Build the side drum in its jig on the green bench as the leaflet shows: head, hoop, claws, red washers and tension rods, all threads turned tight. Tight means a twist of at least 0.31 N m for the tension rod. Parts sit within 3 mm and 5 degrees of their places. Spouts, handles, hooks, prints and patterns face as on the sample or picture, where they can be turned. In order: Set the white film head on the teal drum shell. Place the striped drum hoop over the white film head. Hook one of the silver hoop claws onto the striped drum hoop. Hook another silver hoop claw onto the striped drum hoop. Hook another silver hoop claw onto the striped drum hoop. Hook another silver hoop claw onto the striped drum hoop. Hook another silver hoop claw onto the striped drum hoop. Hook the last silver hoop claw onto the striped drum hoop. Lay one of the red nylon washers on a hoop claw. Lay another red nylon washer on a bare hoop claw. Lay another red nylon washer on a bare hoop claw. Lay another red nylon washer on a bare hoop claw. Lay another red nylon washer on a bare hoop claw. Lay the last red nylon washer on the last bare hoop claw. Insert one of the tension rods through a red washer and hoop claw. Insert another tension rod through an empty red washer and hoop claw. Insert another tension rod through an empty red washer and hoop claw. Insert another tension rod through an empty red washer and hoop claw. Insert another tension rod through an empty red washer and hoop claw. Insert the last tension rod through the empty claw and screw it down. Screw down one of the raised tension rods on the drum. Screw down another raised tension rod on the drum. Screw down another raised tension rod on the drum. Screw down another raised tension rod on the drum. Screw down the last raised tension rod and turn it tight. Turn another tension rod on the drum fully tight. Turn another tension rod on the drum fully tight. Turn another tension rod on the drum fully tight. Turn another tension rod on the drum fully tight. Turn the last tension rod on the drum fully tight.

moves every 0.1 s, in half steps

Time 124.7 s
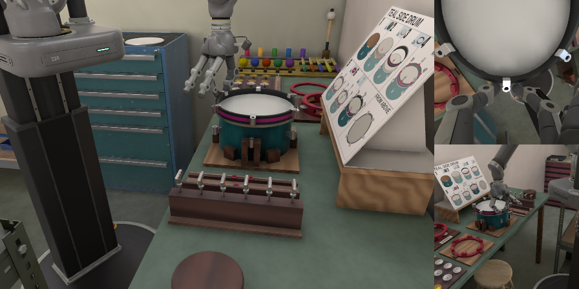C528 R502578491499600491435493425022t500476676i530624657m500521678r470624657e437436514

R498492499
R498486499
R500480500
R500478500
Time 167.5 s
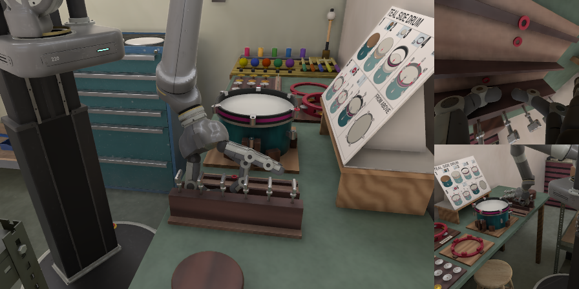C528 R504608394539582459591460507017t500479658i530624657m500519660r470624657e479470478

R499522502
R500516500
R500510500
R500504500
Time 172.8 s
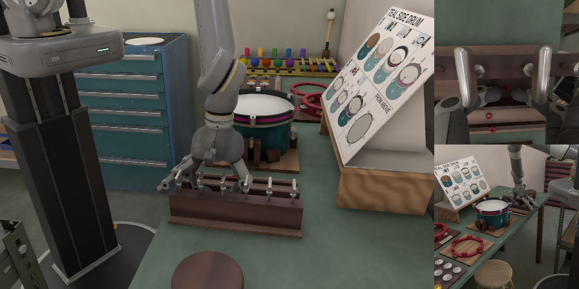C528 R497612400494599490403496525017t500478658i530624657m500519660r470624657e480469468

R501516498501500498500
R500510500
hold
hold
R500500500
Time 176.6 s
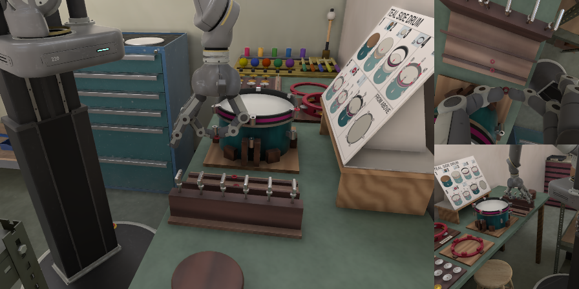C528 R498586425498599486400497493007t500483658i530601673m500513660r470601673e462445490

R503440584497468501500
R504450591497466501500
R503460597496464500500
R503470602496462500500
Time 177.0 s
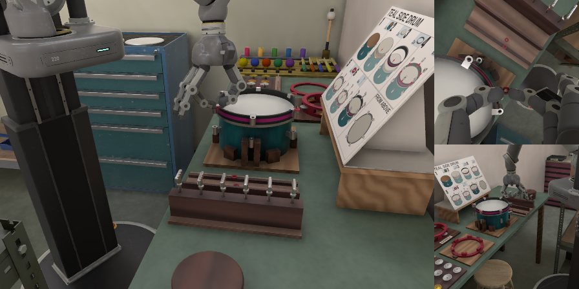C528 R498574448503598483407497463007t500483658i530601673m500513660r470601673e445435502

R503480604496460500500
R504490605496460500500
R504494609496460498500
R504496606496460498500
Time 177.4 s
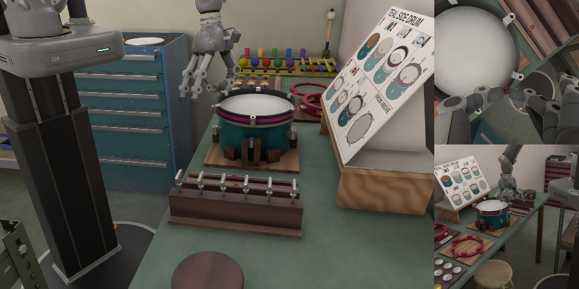C528 R499571472510598481423495436007t500483658i530601673m500513660r470601673e432432512

R503498599498462499500e462490519
R502500586499468497500e475486501
R501502570499474497500e484486492
R500504549500480500500e494490490
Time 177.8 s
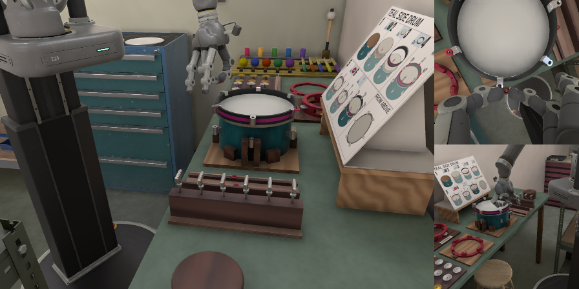C528 R500572490515597482440495420007t500483658i530601673m500513660r470601673e426430514

R501502530500488500500e499494493
hold
R501500503
hold
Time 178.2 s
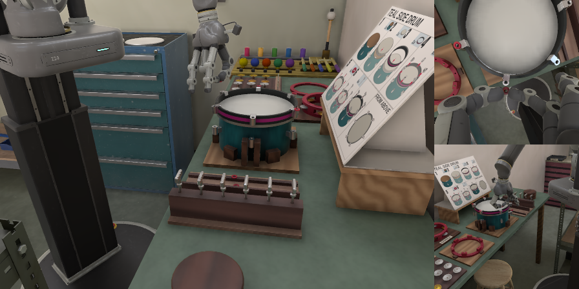C528 R500572492516597483443495418007t500483658i530601673m500513660r470601673e426429514

hold
R503508495
R507514490
R508520493
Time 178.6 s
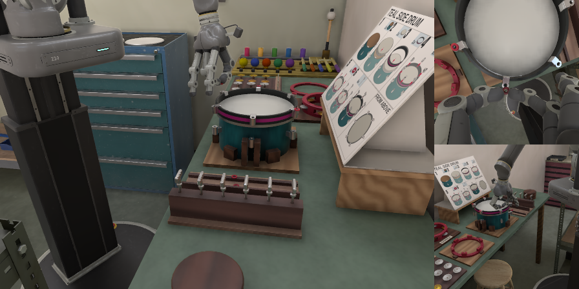C528 R501574491516597483443495418007t500483658i530601673m500513660r470601673e427430514

R504522497
R501518498
R501514498
R501510498
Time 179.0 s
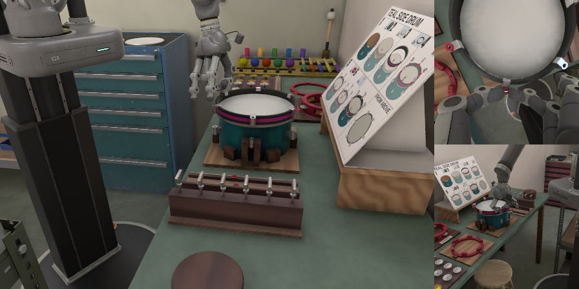C528 R502578491516597483443495418007t500483658i530601673m500513660r470601673e431433514

R501506498
R500502500
Rt500502499m500496498r500499501
Rt500501499m500499499r500499500
Rt500499500m500501500r500500499
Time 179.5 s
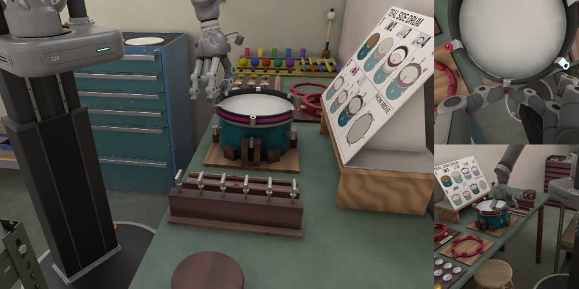C528 R502578491516597483443495418007t500483658i530601673m500513660r470601673e431433514

Rt500498500m500502500r500501500
Rt500496500m500504500r500501500
Ri500510494m500505500r500510495
Ri500516490r500516490
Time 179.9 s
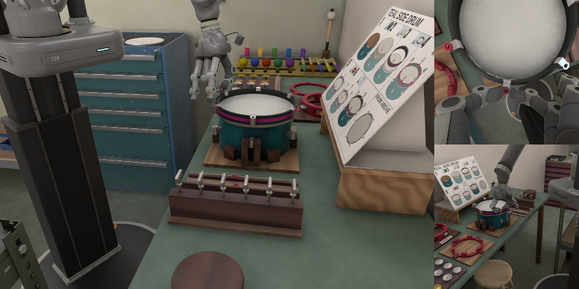C528 R502578491516597483443495418013t500480658i530603672m500517660r470603672e431433514

Ri500518488r500516489
Ri500513490r500513490
Ri500508493r500508493
Ri500505496r500506495
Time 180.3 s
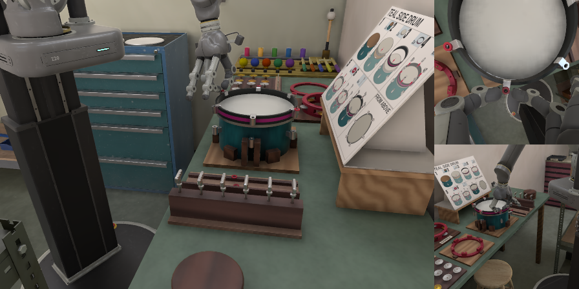C528 R502578491516597483443495418016t500479658i530621660m500519660r470621660e431433514

Ri500503497
Ri500502499
hold
hold
R500494500
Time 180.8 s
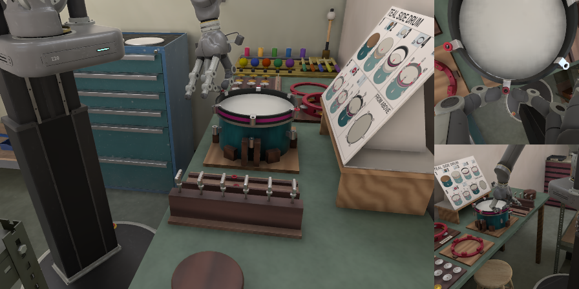C528 R502578491516597483443495418017t500479658i530625657m500519660r470625657e431433514

R499488497
R500482491500502500500
R501476480502506501500
R503476462504512502500
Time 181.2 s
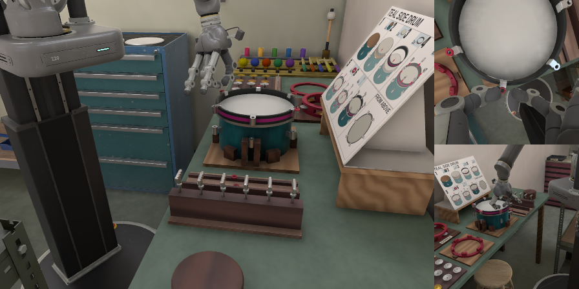C528 R502574488515597483440496420017t500479658i530625657m500519660r470625657e430431512

R507480441503518504500
R509488422505524504500
R509496409506530505500
R511500401508532506500
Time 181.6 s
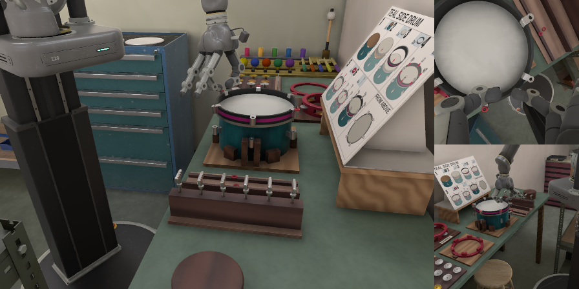C528 R504572470508598485426496433017t500479658i530625657m500519660r470625657e436429505

R512502399506530505500
R510504398506530505500
R508504397506532505500
R511508396507532504500
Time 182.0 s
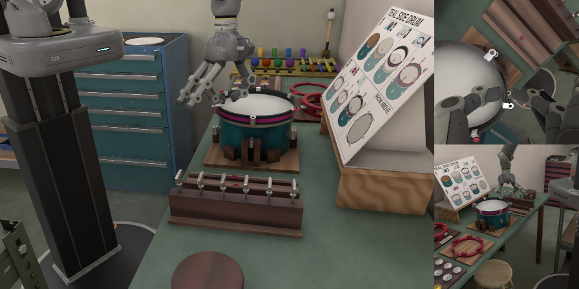C528 R506573447501599489412496453017t500479658i530625657m500519660r470625657e447432494

R511516401508530502500
R508528410508528502500
R507542421506524501500
R506560434505520503500
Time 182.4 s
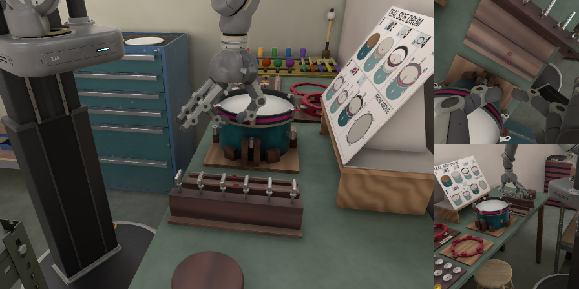C528 R508581428498600495404496472017t500479658i530625657m500519660r470625657e460439481

R504576442504518502500
R505586449503516499500
R503586457504512497500
R503574466503510499500
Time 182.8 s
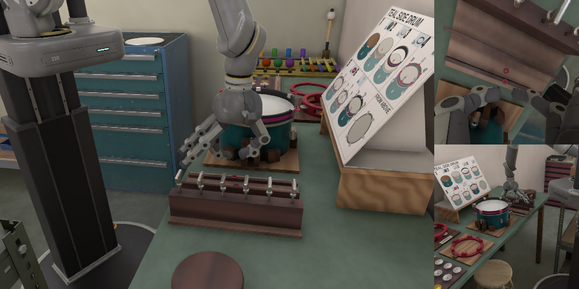C528 R509600417496600499402496483017t500479658i530625657m500519660r470625657e472453470

R502560474501508498500
R502540483501506498500
R501524489
R500510496
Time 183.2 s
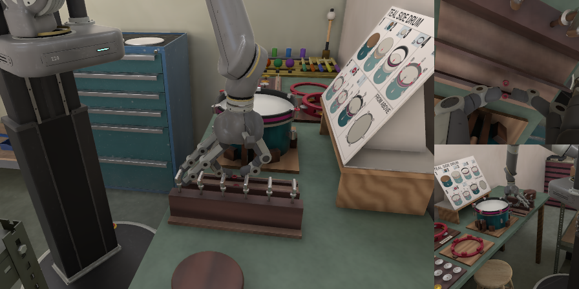C528 R509607414496600500401496487017t500479658i530625657m500519660r470625657e477461464

hold
hold
hold
R501504498500502500500
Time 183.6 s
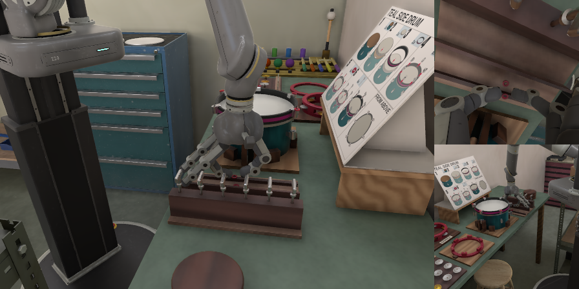C528 R509608414497600499401497486017t500479658i530625657m500519660r470625657e477461464

R500510500
R498516499500500500500
R500520500
R500524500
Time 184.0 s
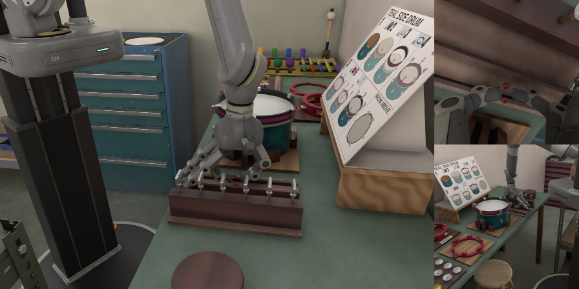C528 R509612413497600500401497487017t500479658i530625657m500519660r470625657e478463463

R500524500
R500518500
R500508500
R499506502
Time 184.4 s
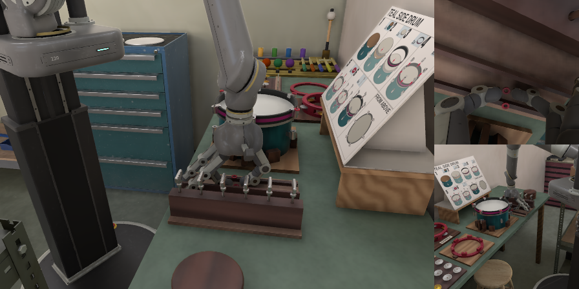C528 R509615413497600500401497487016t500479657i530625657m500519660r470625657e479466462

hold
hold
Rt500504501m500496500
Rt500505501m500495500
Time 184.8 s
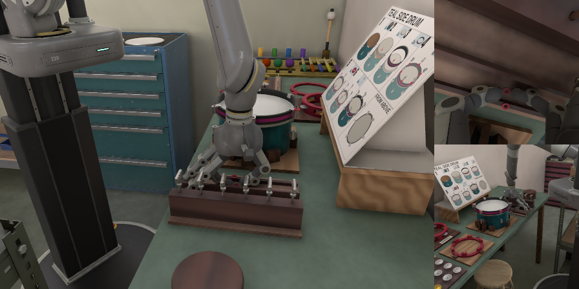C528 R510615413498600500401498487013t500480658i530625657m500517660r470625657e479466462

Rm500495500
Rt500504500m500495500
Rt500504500m500495500
Rt500499500m500499500
Rt500501498i500498502m500496497r500498502
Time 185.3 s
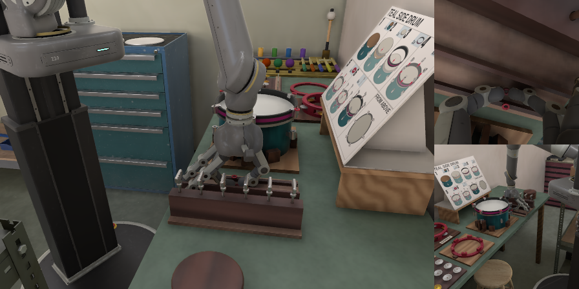C528 R509615413497600500401497488006t500484659i530625657m500513661r470625657e479466462

Rt500502498i500494505m500495496r500493506
Ri500493506
Rt500503498i500493506m500494497r500492506
Ri500492506r500492506
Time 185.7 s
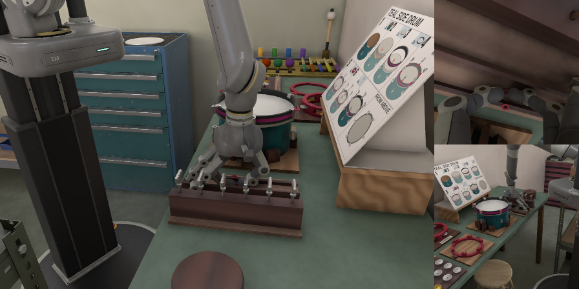C528 R509615413497600500401497488007t500483658i530619662m500513660r470619662e479466462

Ri500492506r500492506
Rr500492505
Ri500494504r500492505
R501500503
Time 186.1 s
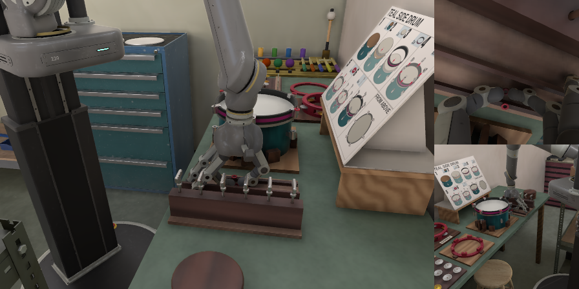C528 R509615413496600500401496487007t500483658i530613667m500513660r470612667e479466462

R501494503i500495503r500492505
R501486503i500495503r500492505
R500474500t500503499i500495503m500495498
R500464500m500496498r500498501
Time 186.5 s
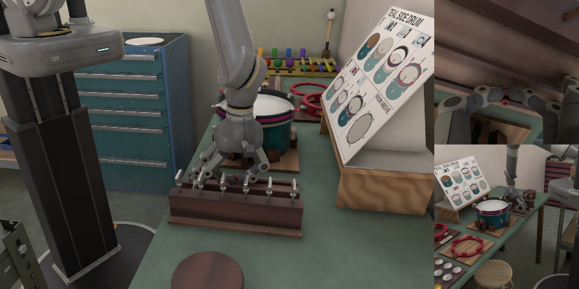C528 R509613414496600499401496487007t500483658i530608670m500513660r470605672e478464463

R500466500i500499500r500503498
R500478500i500502498r500505497
R500490500i500504498r500505497
hold
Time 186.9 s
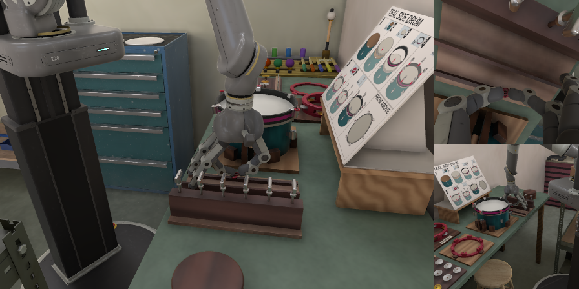C528 R509606414497600499401497487006t500483658i530608670m500513660r470608670e476460464

hold
R498490504i500501499r500502499
R496480509i500503498
R493464519501498498500
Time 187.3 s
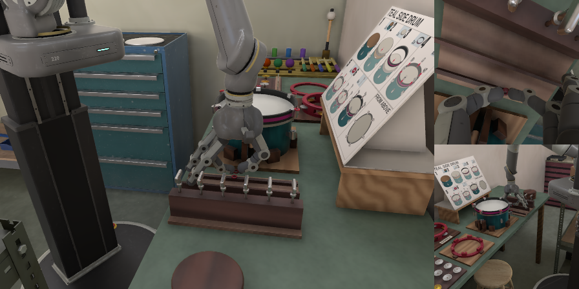C528 R509604415497600500401497487006t500483658i530610668m500513660r470610668e475458466

R490448529501496498500i500501499
R487430540499494497500i500501499
R484420550500494496500
R482420560502494496500i500499500
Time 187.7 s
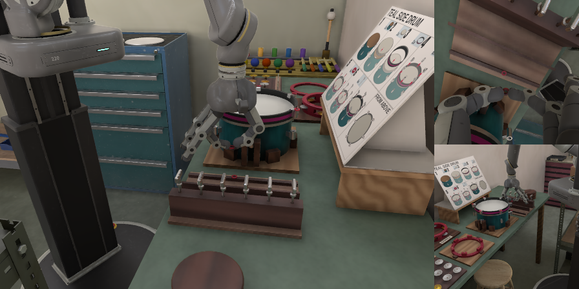C528 R506590423500600499401500483006t500483658i530612667m500513660r470610668e466444472

R479428565502494496500i500498501
R477442574502492496500i500496502r500499500
R475456579502490496500i500495503m500495498r500498501
R472468584503490495500t500504498i500494504m500495497r500496502
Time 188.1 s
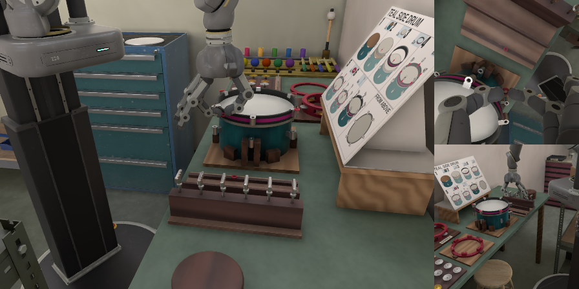C528 R502577437503600500402503478006t500483658i530609668m500513660r470609669e451431481

R473476587503492495500t500503498i500495503m500495498r500494503
R476482577503492495500i500499501m500497498r500497502
R481490562502492496500i500502499r500501499
R487496540i500504498r500504498
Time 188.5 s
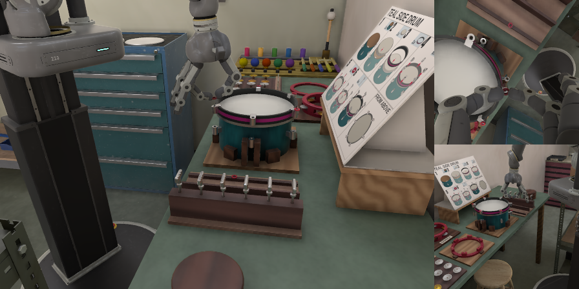C528 R496572455508600502404508472006t500483658i530605671m500513660r470605671e440424486

R492498525503498499500t500502499i500503498r500504498
hold
hold
Ri500502499r500501499
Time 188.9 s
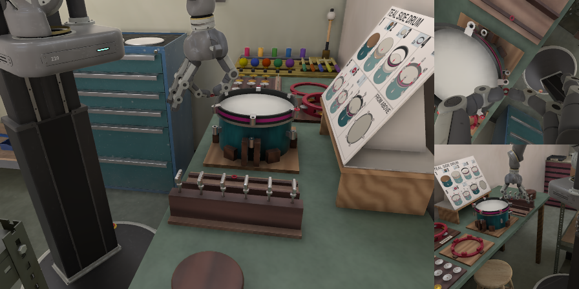C528 R495572460509600503405509470007t500483658i530608669m500513660r470610669e438423486

hold
hold
R502508496
R504516493
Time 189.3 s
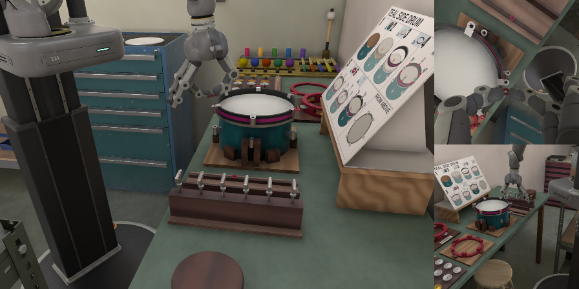C528 R495572459509600503405509470007t500483658i530610668m500513660r470610668e439423486

R504522495
R503524499
R502520501
R501514498
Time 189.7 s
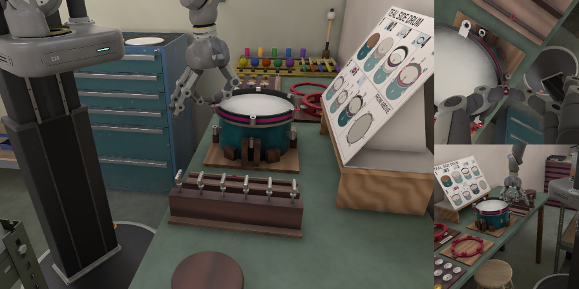C528 R496577459509600503405509470007t500483658i530610668m500513660r470610668e443426485

R500510500
R499506502
R500502500
Rm500497499
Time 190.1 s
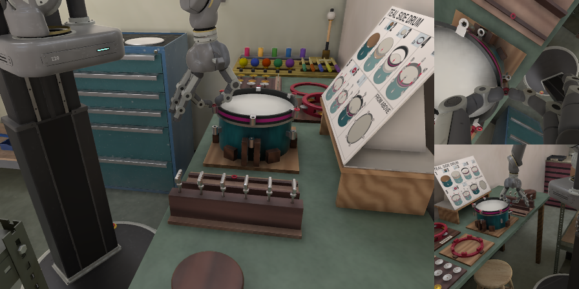C528 R496579459509600503405509470007t500483658i530610668m500513660r470610668e444427485

Rt500501500m500499500
Rt500499500m500501500
Rt500497500m500502500
Rt500496500m500504500
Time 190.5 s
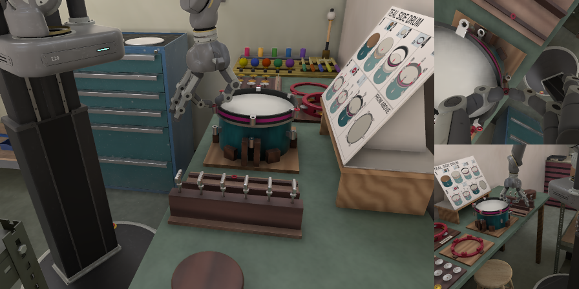C528 R496579459509600503405509470007t500483658i530610668m500513660r470610668e444427485

Rt500495500m500505500
hold
hold
hold
Rt500501500i500506496m500501500r500506496
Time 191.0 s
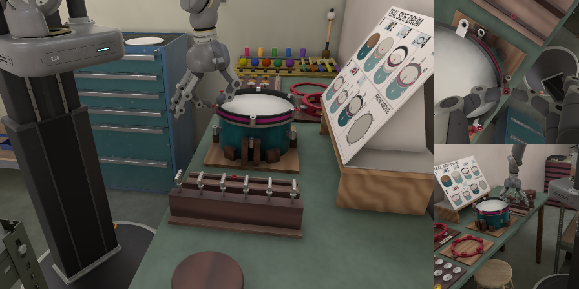C528 R496579459509600503405509470017t500478658i530610668m500518660r470610668e444427485

Rt500501500i500510493r500510493
Ri500511492r500511492
Ri500508493r500508494
Rr500505496
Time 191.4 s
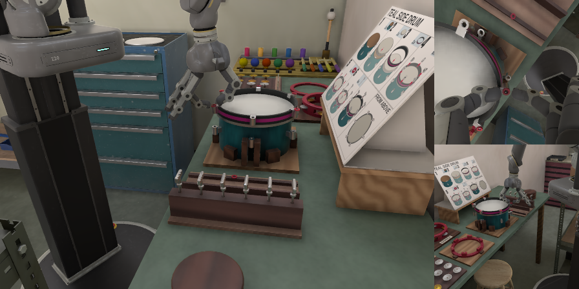C528 R496579459509600503405509470017t500479658i530621661m500519661r470621660e444427485

Ri500504496
hold
Ri500503497r500501499
hold
R500494500
R501488498i500503497
R502482492500502500500i500503497
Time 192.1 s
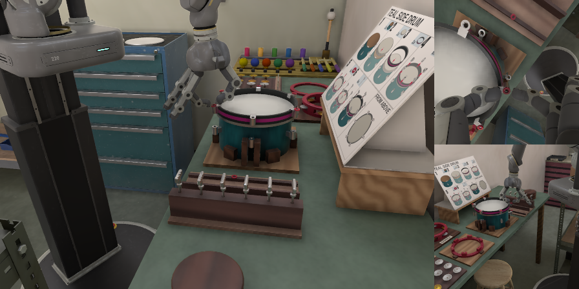C528 R496577459509600503405509470017t500479658i530618662m500519661r470625657e443426485

R506478483499504502500i500503497
R511480468498510504500i500503497
R517486452498516504500
R522498433499520506500i500505496
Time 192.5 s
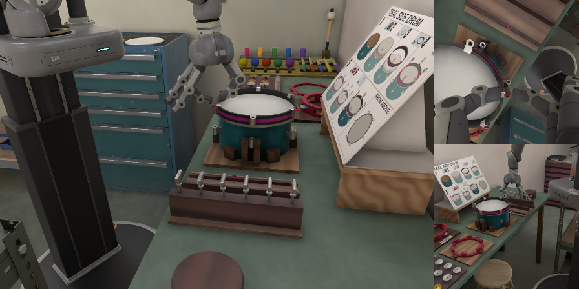C528 R498573452507600502403507478017t500479658i530616665m500519661r470625657e444426485

R526508419499524506500
R527524418498524508500i500505496
R524538423499522506500i500505496
R521556435498520504500i500504496
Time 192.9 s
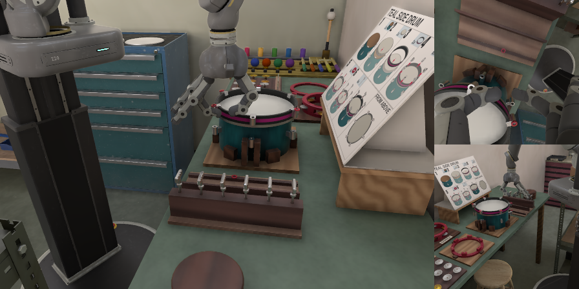C528 R504578434501600501400501495017t500479658i530621660m500519661r470625657e456436481

R518568444498516504500
R514578458498512504500i500504496
R510582467499510502500
R509574473500508500500
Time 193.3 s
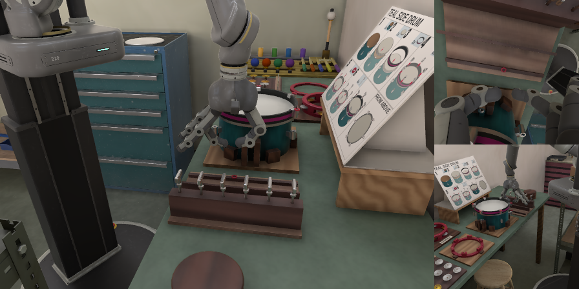C528 R507595424498600500400498506017t500479658i530621660m500519661r470625657e470451475

R506558478500506500500
R504540487500504500500
R502522492
R501508498
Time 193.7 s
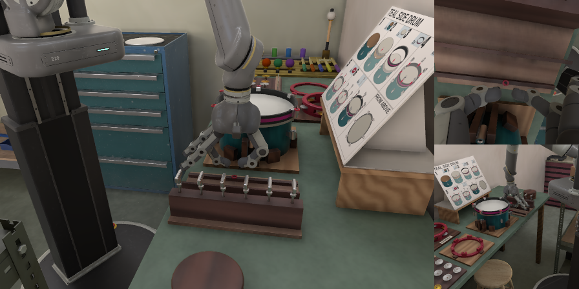C528 R508605420497600501400497509017t500479658i530621660m500519661r470625657e475459471

R500502500
hold
hold
R500502500
R500508500
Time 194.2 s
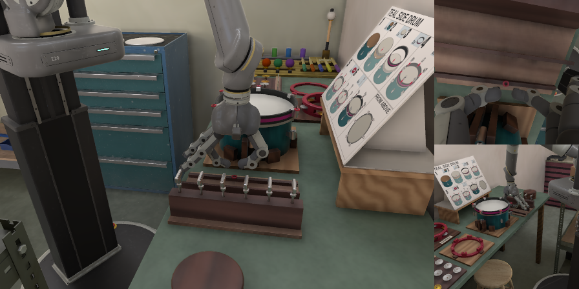C528 R508606420498600500400498509017t500479658i530621660m500519661r470625657e475459471

R500516500
R498522499
R498524499
R500524500
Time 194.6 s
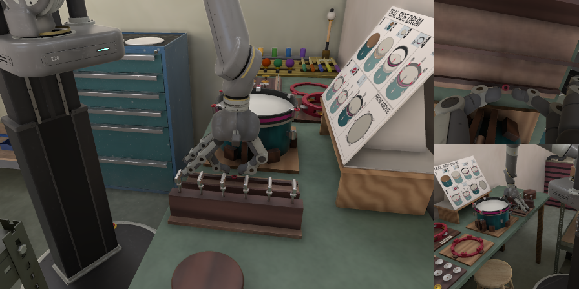C528 R508609420497600500400497509017t500479658i530621660m500519661r470625657e477462470

R500516500
R500510500
hold
hold
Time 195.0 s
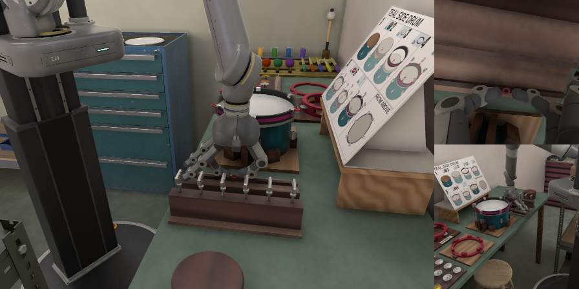C528 R508613420498600500400498509017t500479658i530621660m500519660r470625657e478464469

Rt500504500i500503497m500495499
Rt500505500
Rm500495500
Rt500504500i500504496m500495500
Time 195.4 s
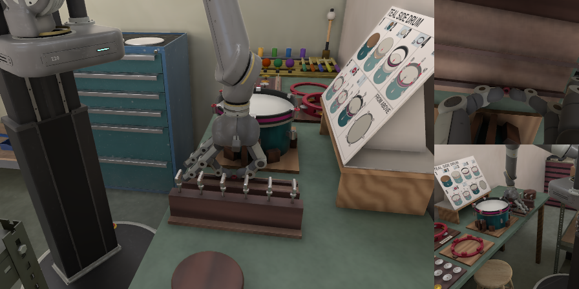C528 R508613420498600500400498509009t500483658i530620661m500515660r470625657e478464469

Rt500503500m500495500
Rt500499500i500504496m500498499r500499500
Rt500501498i500501499m500496497r500496503
Ri500497502r500493506
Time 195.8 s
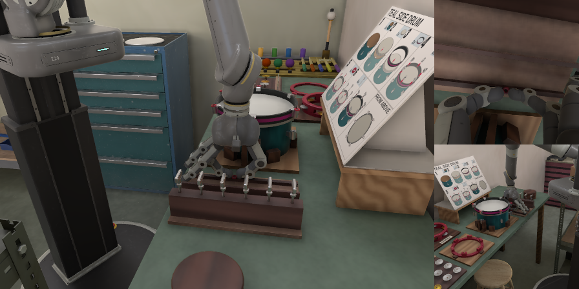C528 R508613420498600500400498509007t500483658i530619662m500513660r470622659e478464469

Rt500504498i500495504m500495497r500492506
Ri500496503m500495498r500492506
Ri500498501r500492506
Rt500503499r500492505
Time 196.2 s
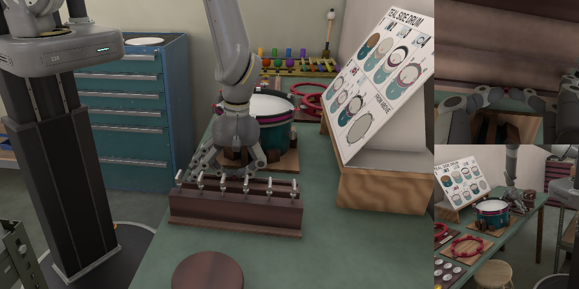C528 R508613420498600500400498509007t500483658i530609670m500513660r470612666e478464469

Ri500501499r500492505
Rr500492505
Rr500493504
R500492500
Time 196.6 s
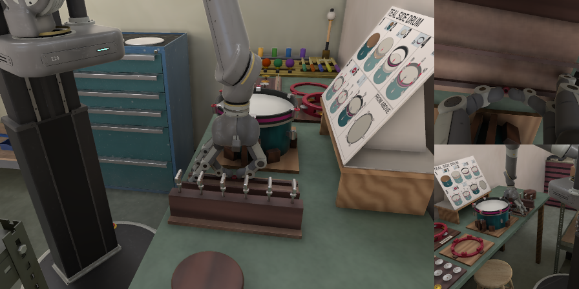C528 R508613420498600500400498509007t500483658i530606671m500513660r470604672e478464469

R500484500r500496502
R500472500
R500464500
R500468500
